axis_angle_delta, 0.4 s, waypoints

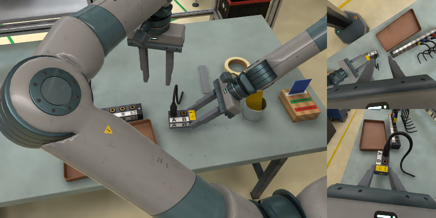R 498 203 57, 11 69 -71, 99 -17 0, 50. L 509 316 262, 0 1 -100, 43 90 0, 50. Camera -13 423 811, 60 -14 -79, -24 -97 -1

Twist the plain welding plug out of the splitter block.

right position: 0.1 0.1 6.5; rotation: 0.97 -0.25 0.01 0.3; gripper: 4.0
left position: 0.7 -5.1 -3.2; rotation: -0.99 -0.12 0.02 0.3
